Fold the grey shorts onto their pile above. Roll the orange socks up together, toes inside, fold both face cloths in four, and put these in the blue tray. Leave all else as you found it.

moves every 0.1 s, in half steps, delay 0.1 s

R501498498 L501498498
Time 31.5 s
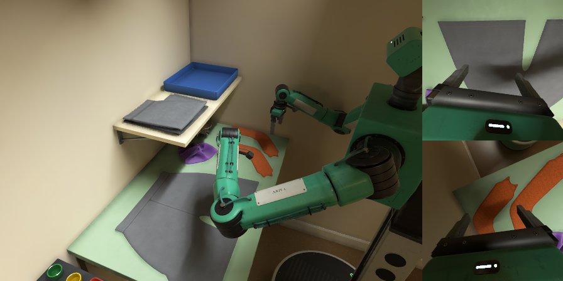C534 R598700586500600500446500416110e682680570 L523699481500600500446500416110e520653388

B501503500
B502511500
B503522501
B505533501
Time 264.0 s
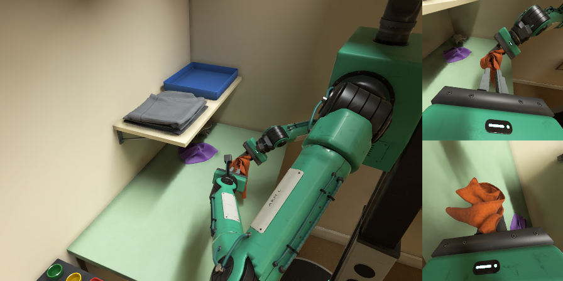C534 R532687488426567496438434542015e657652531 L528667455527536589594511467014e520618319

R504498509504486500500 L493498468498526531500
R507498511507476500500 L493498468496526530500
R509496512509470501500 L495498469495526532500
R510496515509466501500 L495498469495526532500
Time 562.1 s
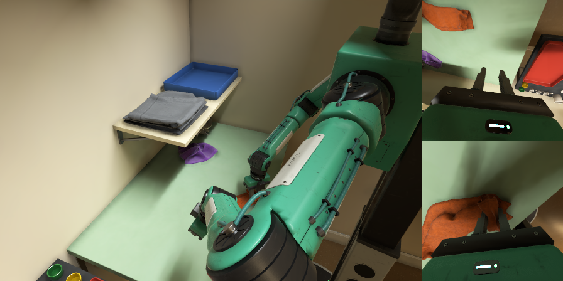C534 R557732483499600499590501545024e618641544 L495673393472589536448518416030e519569299

hold
R507510504500500500497
hold
R508510502501500498497
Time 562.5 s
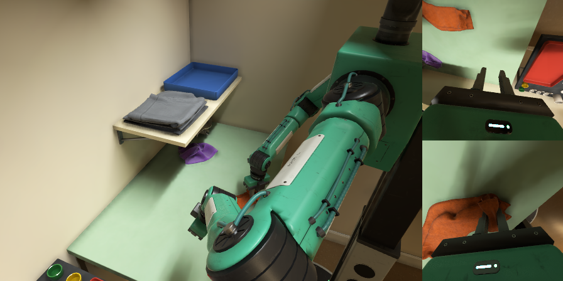C534 R557732483499600499589502545020e618641544 L495673393472589536448518416030e519569299

hold
R505510503501500498497
hold
R507510504501500498497
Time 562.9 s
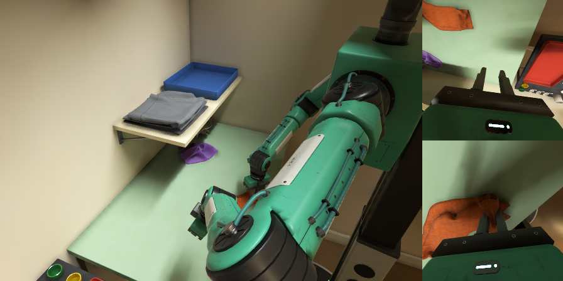C534 R557732483499600499589501545016e618641544 L495673393472589536448518416030e519569299

hold
R508510502500500500497
hold
R507510504501502498497
hold
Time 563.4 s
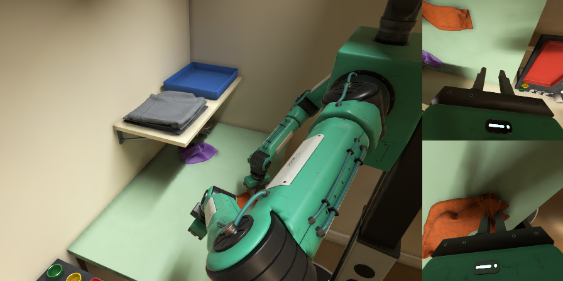C534 R557732483499600499589502545010e619641544 L495673393472589536448518416030e519569299

R505510503503500499497
hold
hold
hold
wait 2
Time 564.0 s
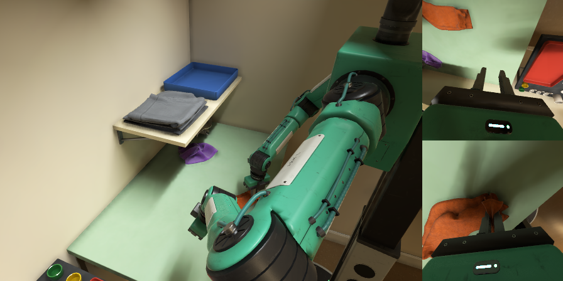C534 R557732483499600500590501544008e618641544 L495673393472589536448518416030e519569299

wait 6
R506504501
R506498501
R503492502
R502488501
R502490501
hold
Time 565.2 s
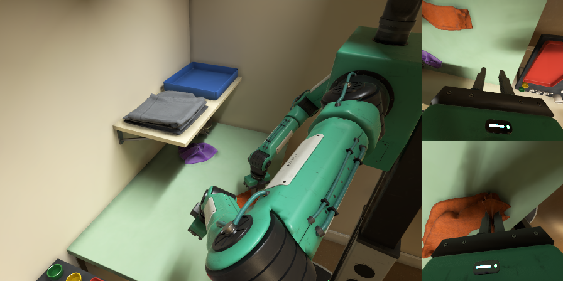C534 R557731483499600500590501544008e618640544 L494673393473589536448517416030e519569299

hold
hold
R502500501500500500535
hold
hold
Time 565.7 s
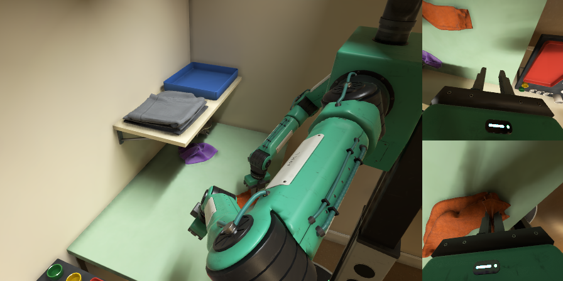C534 R557731483499600500590500544016e618640544 L494673393472589536448518416030e519569299

R503498499
hold
hold
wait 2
R499500506
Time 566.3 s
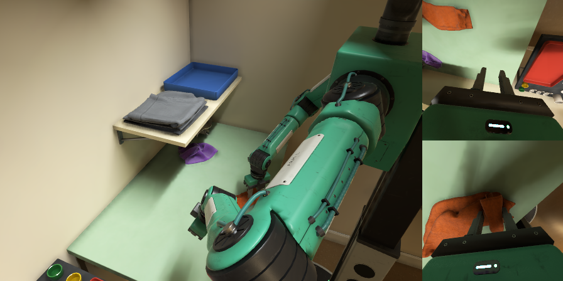C534 R557731483499600500590500544043e618640544 L494673393472589536448518416030e519569299

R496498511
R493498519
R491498523
R492498521
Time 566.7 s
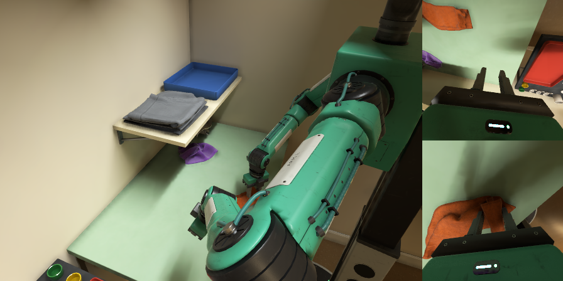C534 R556730485499600500590500544043e618640545 L494673393472589536448518416030e519569299

R496498514
hold
hold
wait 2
R502502501
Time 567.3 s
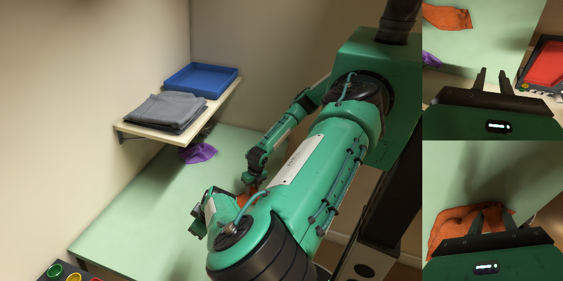C534 R555730488500600500590500544043e618639546 L495673393472589536448518416030e519569299

R502506501
R502510501
R502508501
R502504501
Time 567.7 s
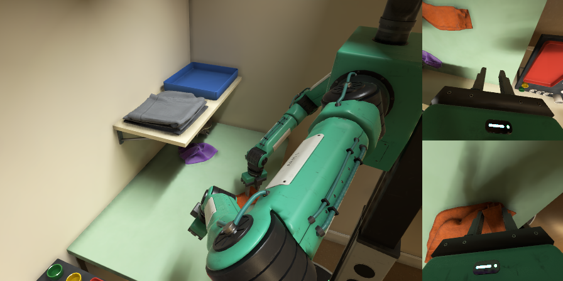C534 R555732488500600500590500544043e618639546 L494673393472589536448518416030e519569299

hold
hold
R502502501500500500496
hold
R503500499500500500496
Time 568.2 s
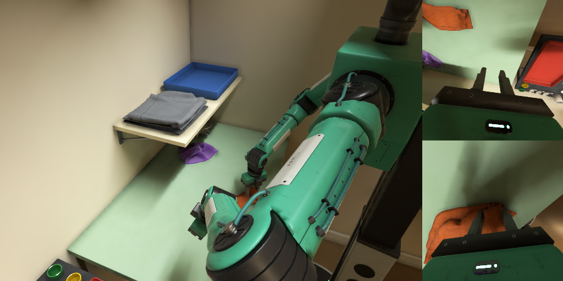C534 R555732488499600500590500544040e618639546 L495673393472589536448518416030e519569299

hold
R503502502500500500496
hold
R503500502500500500496
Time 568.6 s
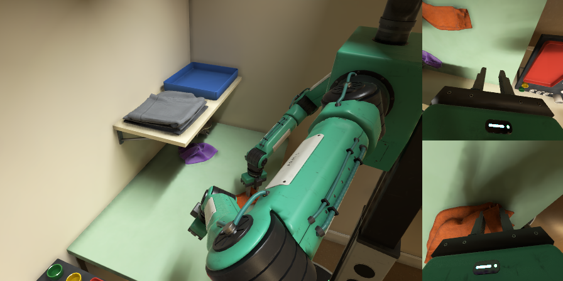C534 R555732488499600500590501544032e618639546 L494673393473589536448518416030e519569299

hold
R503500502500500500496
hold
R503500499500500500496
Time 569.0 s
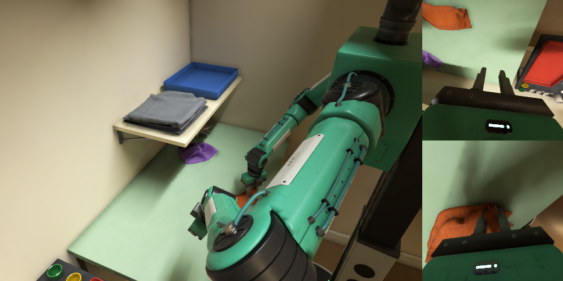C534 R555732488499600500590501544024e618639546 L494673393472589536448518416030e519569299

hold
R502502501500500500496
hold
R503500502500500500496
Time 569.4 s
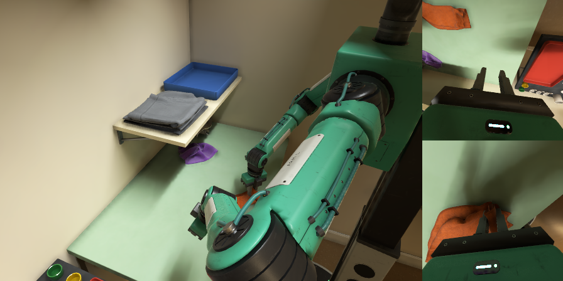C534 R555732488499600500590501544017e618639546 L494673393472589536448518416030e519569299

hold
R503500502500500500497
hold
R502502501500500500497
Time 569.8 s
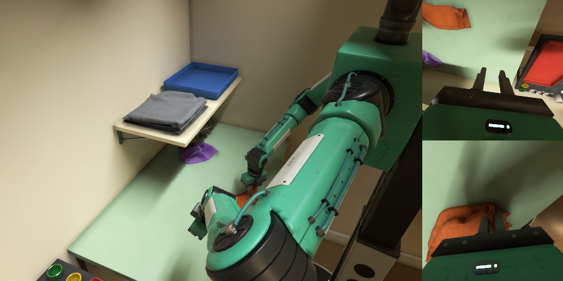C534 R555732488499600500590501545011e618639546 L494673393472589536448518416030e519569299

hold
hold
R502500501
R502500501500500500497
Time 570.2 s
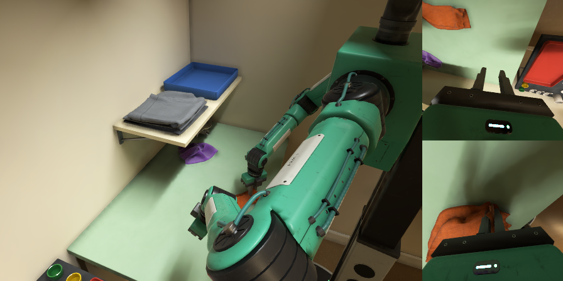C534 R555732488499600500590501545009e618639546 L495673393472589536448518416030e519569299

hold
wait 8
R500490500
R497478498
R491462495
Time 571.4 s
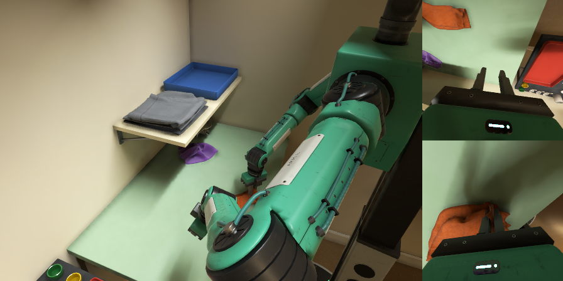C534 R554731488499600500590501545008e618639546 L494673393472589536448518416030e519569299

R489452491
R489446491500502500500
R489446491499504502500
R486446492498508503500e487486511
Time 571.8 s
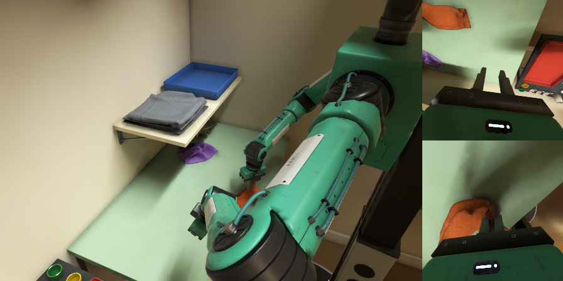C534 R552721486499600500590501544008e616637548 L494673393472589536448518416030e519569299

R487448490499512506500
R487450490499514506500
R486450488499514506500
R485448489499514506500
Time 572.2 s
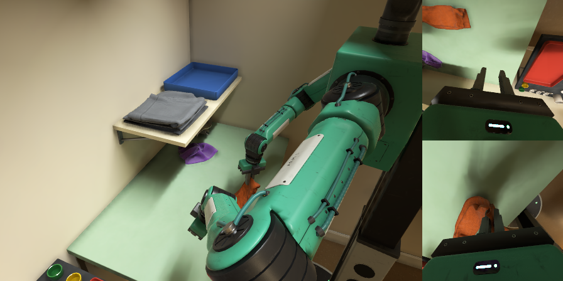C534 R548710484495600499593505536008e615635550 L494673393473589536448518416030e519569299

R486448488496514507500
R487448490496514507500
R488448493499514506500
R489448496499514506500
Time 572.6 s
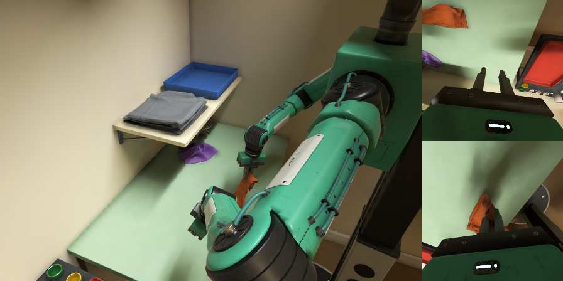C534 R545699482490599498596510526008e614634551 L494673393472589536448518416030e519569299

R490448497498514508500
R495446501499514506500
R496444507500514507500
R498446511503514506500
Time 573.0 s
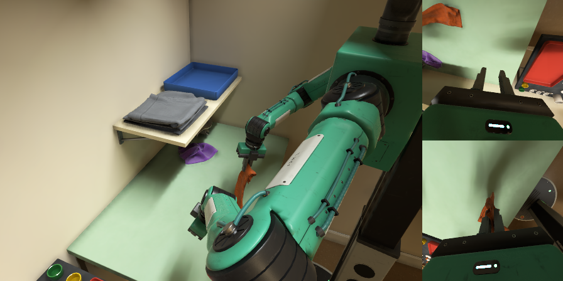C534 R543688481485599498598515516008e614632552 L494673393472589536448518416030e519569299

R500446512503514506500
R500448512503514506500
R501448514504514505500
R503448518504514505500
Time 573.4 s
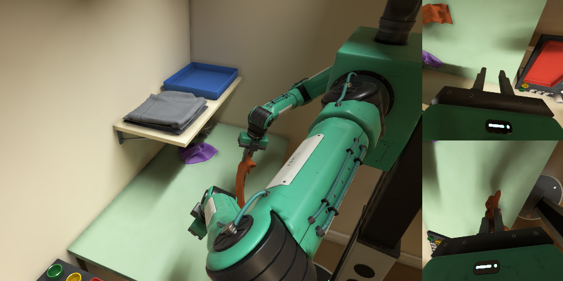C534 R542677484480598502598520506008e613630554 L494673393472589536448518416030e519569299

R504448521503512506500
R505450524503514506500
R507452527503516506500
R506458534503518506500
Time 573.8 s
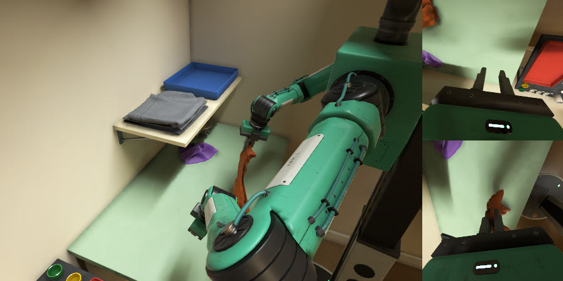C534 R542666488477597507597523497008e613628556 L494673393472589536448518416030e519569299

R507466541502520508500
R506482545494518510500
R507494548484514512500
R510498550480512511500
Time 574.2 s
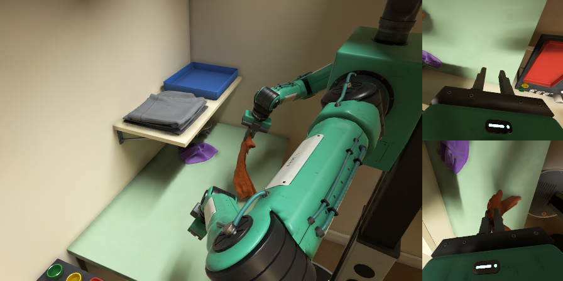C534 R543661497472596508594529484008e618625560 L494673393473589536448518416030e519569299

R512500551480510511500
R513502549480508511500
R511502545481508510500
R509500537487506506500
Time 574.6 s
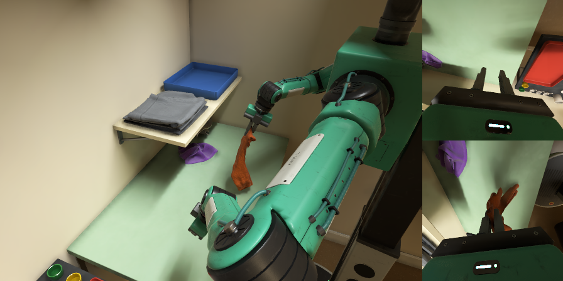C534 R545661508464593496590533473008e635621567 L495673393472589536448518416030e519569299

R506498526493506505500
R505500512
hold
R502498501499500502500
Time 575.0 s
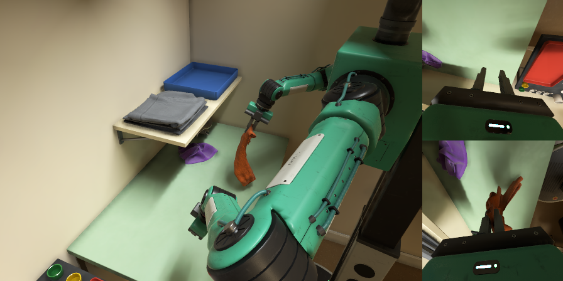C534 R546661512462592492589534468008e643618570 L495673393472589536448517416030e519569299

hold
hold
hold
hold
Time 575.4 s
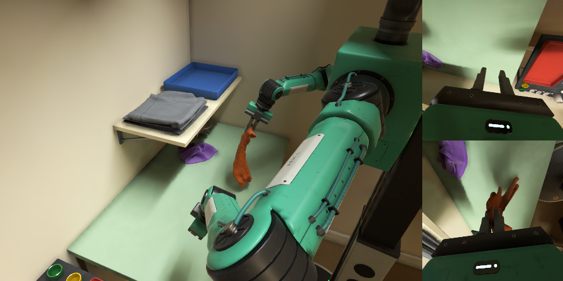C534 R546661512461592492588534468008e643618570 L495673393472589536448517416030e519569299

hold
hold
hold
hold
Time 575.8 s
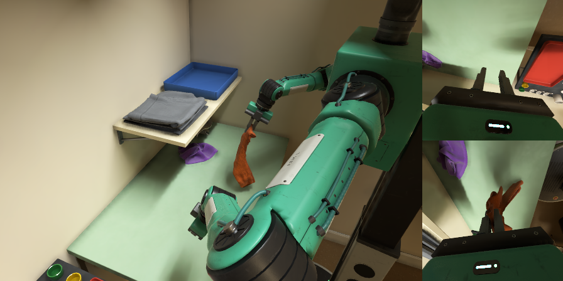C534 R546661512461592492588534468008e643618570 L495673393472589536448517416030e519569299

hold
hold
hold
hold
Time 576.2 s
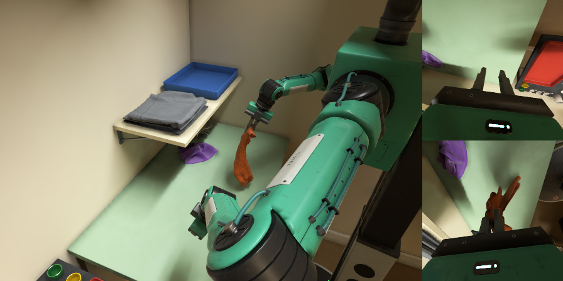C534 R546661512461592492588534468008e643618570 L495673393472589536448517416030e519569299

hold
hold
hold
hold
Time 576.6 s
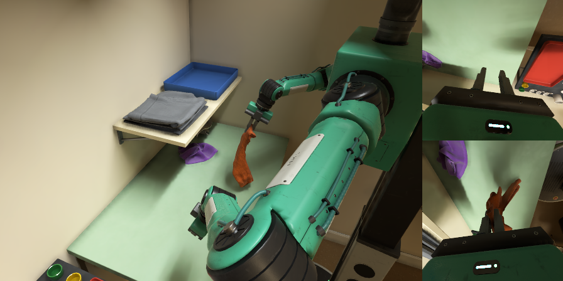C534 R546661512461592492588534468008e643618570 L495673393472589536448517416030e519569299

hold
hold
hold
hold
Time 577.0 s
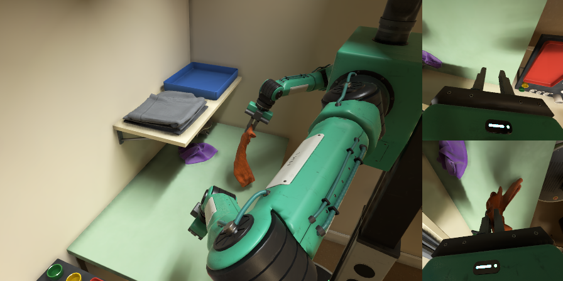C534 R546661512461592492588534468008e643618570 L495673393472589536448517416030e519569299

hold
hold
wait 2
L504500500500498500500
L506500501502496497500
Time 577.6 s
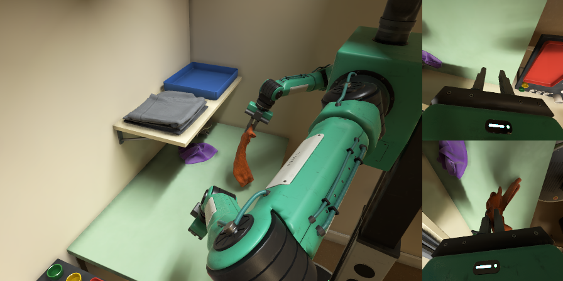C534 R546661512461592492588534468008e643618570 L495673393472589536448517416030e519569299

L510502503502492492500
L513502505504488489500
L518504508506486485500
L522504510506482482500
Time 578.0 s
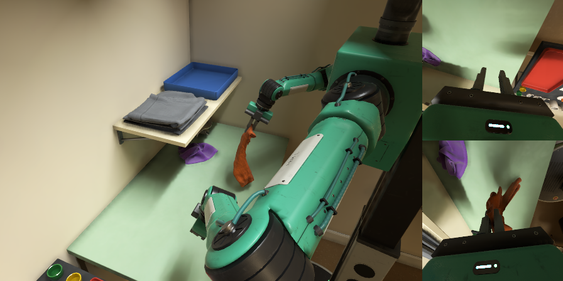C534 R546661512461592492588534468008e643618570 L496674394476590536456523413030e519570299

L524504511506478478500
L527506513508474474500
L530506515508470470500
L536504518508466466500
